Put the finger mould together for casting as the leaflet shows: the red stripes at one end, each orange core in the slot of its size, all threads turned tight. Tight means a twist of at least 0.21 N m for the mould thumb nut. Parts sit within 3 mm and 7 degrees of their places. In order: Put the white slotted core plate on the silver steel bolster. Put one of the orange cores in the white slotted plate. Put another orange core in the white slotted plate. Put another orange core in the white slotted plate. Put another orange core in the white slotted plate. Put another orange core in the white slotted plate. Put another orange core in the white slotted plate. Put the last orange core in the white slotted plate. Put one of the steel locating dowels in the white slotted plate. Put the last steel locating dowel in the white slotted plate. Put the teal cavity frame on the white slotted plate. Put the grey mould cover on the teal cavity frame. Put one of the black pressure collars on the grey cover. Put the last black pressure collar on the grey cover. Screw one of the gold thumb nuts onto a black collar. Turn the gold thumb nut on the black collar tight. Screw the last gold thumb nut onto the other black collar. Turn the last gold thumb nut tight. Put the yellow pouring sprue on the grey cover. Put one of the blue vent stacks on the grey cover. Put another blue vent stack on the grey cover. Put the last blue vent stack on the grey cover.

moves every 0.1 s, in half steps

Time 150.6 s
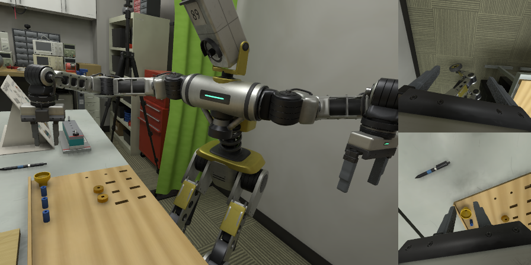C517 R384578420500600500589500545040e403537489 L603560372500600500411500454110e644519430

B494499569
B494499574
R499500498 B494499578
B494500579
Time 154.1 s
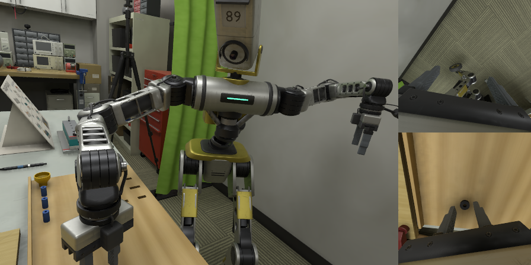C517 R464600333500600500557500582040e435546400 L648560445500600500459500409110e646519516

R500508500
R500516500
R500518500
R500516500
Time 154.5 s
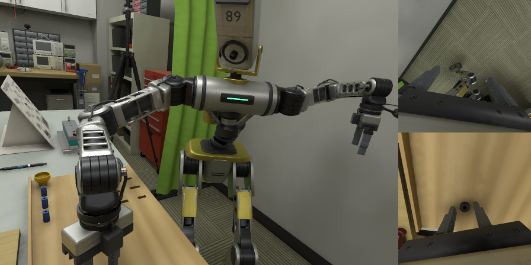C517 R464603333500600500557500582040e436547400 L648560445500600500459500409110e646519516

R500512500
R500508500
hold
hold
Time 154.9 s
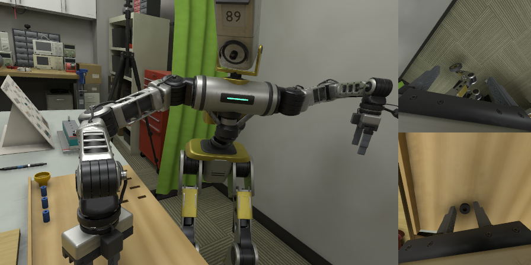C517 R464605333500600500557500582040e436548400 L648560445500600500459500409110e646519516

R502500499500500500472
hold
hold
hold
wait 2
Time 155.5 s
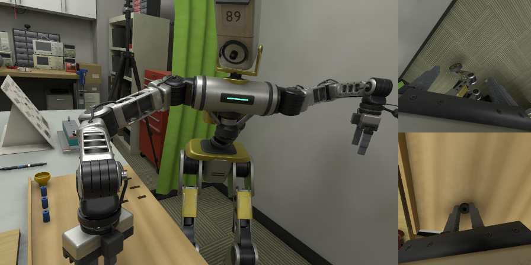C517 R464605333500600500557500582022e436548400 L648560445500600500459500409110e646519516

R490486509
R479474523
R458470543500502500500
R441474563
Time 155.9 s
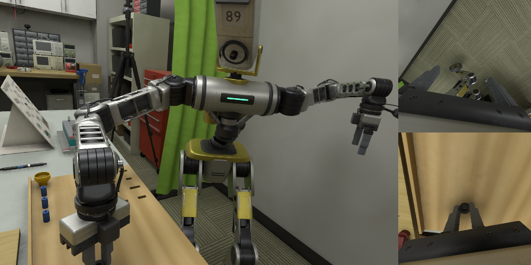C517 R460601338500600499557501582022e430546404 L648560445500600500459500409110e646519516

R428476575502504499500
R425478580
R424480582502502499500
R423480580502502499500
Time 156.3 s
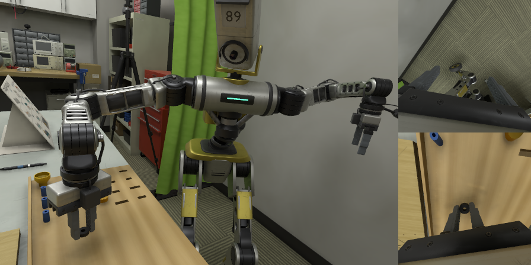C517 R444596355500600499559501581022e415541421 L648560445500600500459500409110e646519516

R421482581
R423482580502502499500
R423480580500504500500
R423480580
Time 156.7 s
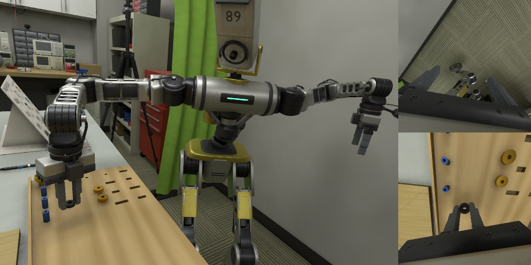C517 R428592372500600500560500580022e406532440 L648560445500600500459500409110e646519516

R424480582500502500500
R424480582502502499500
R423480580502504499500
R423480580e508452585
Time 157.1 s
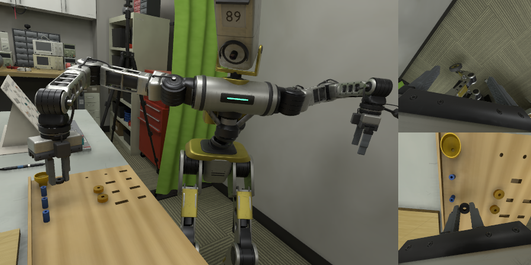C517 R412587389500600500562500579022e404519460 L648560445500600500459500409110e646519516

R423480580500502500500e513460582
R423480580500502500500
R421482581
R421480581502502499500
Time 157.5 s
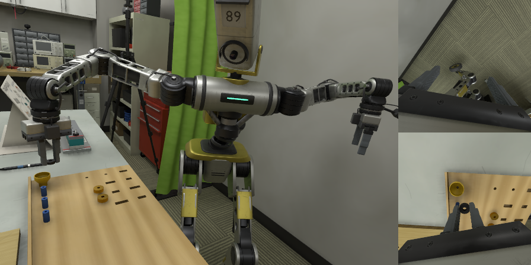C517 R395583407500600500563500578022e407510476 L648560445500600500459500409110e646519516

R424480582500504500500
R424480582501504502500
R425482580e519494543
R427482577502502499500e514502533
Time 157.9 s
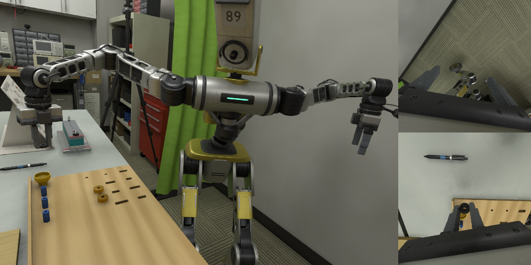C517 R379579424500600500564500576022e412507486 L648560445500600500459500409110e646519516

R429486572e509506524
R434490567500502500500
R450498552501502502500
R466504535
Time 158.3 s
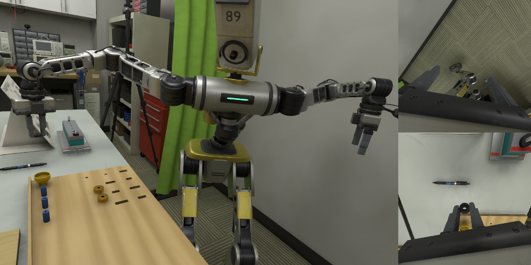C517 R366577438500600500566500575022e414508490 L648560445500600500459500409110e646519516

R484504517
hold
R500500500
hold
B499500499
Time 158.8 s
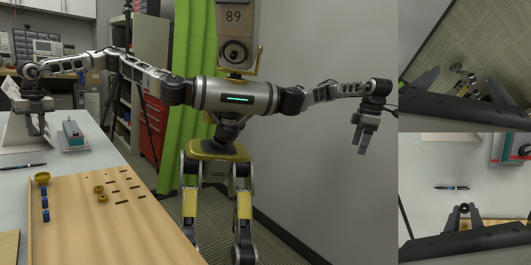C517 R364578440500600500566500575022e414508490 L648560445500600500459500409110e646519516

B492500489
B478501472
R499500504 B464501454
R500500508 L499498502 B456502444
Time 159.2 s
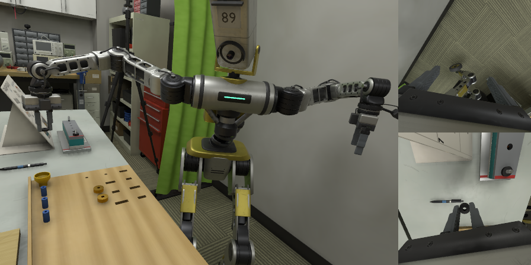C517 R361578461500600501571500570022e414508507 L645560444500600500452500412110e648519515

R499500504 B456502444
B464502454
R501500498500502500500 B477501471
R501500496 L501502498
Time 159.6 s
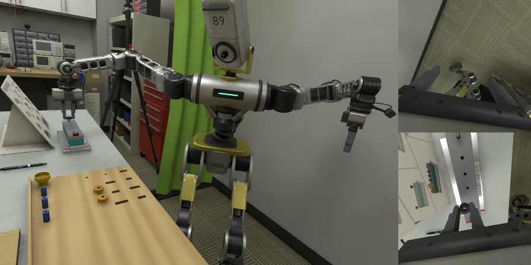C517 R360578501500600500580500560022e420508539 L639560445500600500441500419110e652519515

R500500492502500499500 L501502498
hold
R500500500
hold
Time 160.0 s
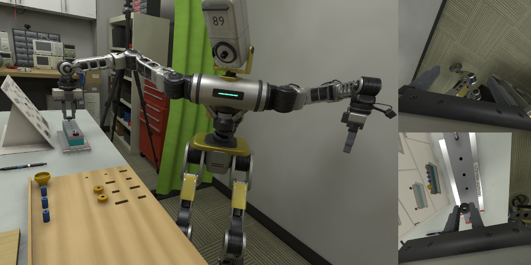C517 R360578500500600500580500560022e419508538 L639560445500600500441500419110e652519515

hold
hold
R493494512
R483488528
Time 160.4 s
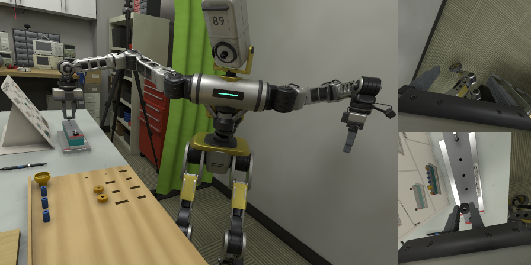C517 R360577501500600501580500560022e419508538 L639560445500600500441500419110e652519515

R469492553500502500500
R458502570
R451510583500502500500
R450514585
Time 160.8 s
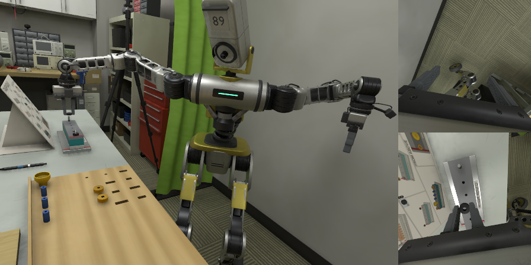C517 R352577514501600500581500559022e419510538 L639560445500600500441500419110e652519515

R451516583501502502500
R457518573
R467520553
R478518533
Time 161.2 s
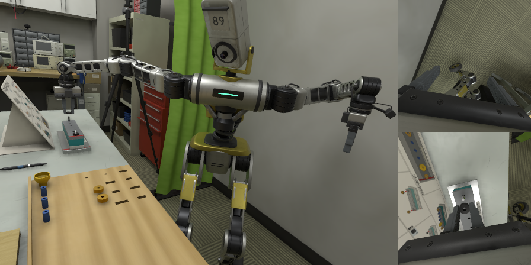C517 R343581530500600500582500558022e414516534 L639560445500600500441500419110e652519515

R490512515
hold
hold
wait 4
R500502500
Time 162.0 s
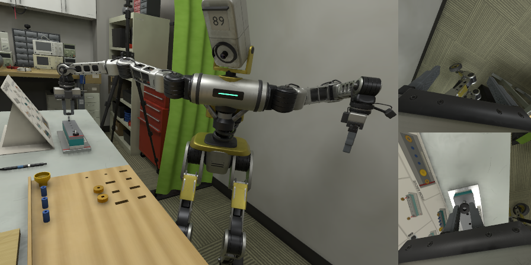C517 R342582532500600500582500558022e413518533 L639560445500600500441500419110e652519515

R499506498
R499510498499500498500
R499512498
R499512498
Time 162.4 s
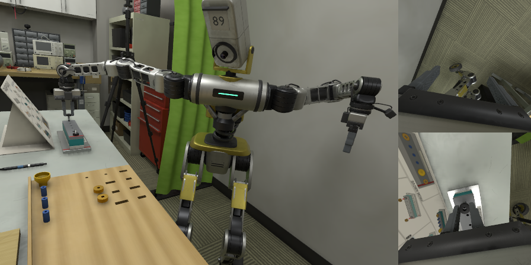C517 R342584531501600500582499558022e413519533 L639560445500600500441500419110e652519515

R500512500
R500512500
R500512500
R500512500
